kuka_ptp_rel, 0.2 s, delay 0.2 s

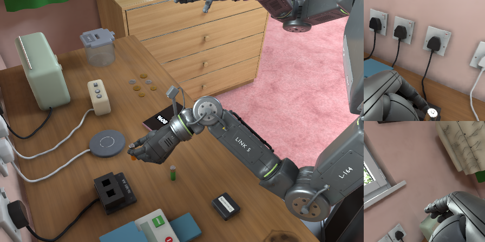R joints 32 42 -25 136 24 -56 108, 514 -94 1109, 43 86 -26, 90 -41 14, 81, tips 13 -10 103, 18 89 104, 3 90 105, -11 90 102, -24 88 86. L joints 10 4 -14 111 -40 -78 113, 568 232 878, 81 -8 -58, -10 -100 0, 3, tips 13 -27 104, 13 -48 105, 5 -38 52, -8 -35 47, -18 -35 43. Torso joints 687. Camera 317 679 1457, 20 -69 -70, -96 -27 -1

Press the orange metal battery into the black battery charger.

R: PTP_REL {A1 -0.02, A2 0.00, A3 0.00, A4 0.06, A5 -0.04, A6 -0.03, A7 0.02}
L: PTP_REL {A1 2.92, A2 -0.86, A3 1.95, A4 -6.25, A5 -2.37, A6 0.84, A7 3.33}
L: GRIP(0.0)
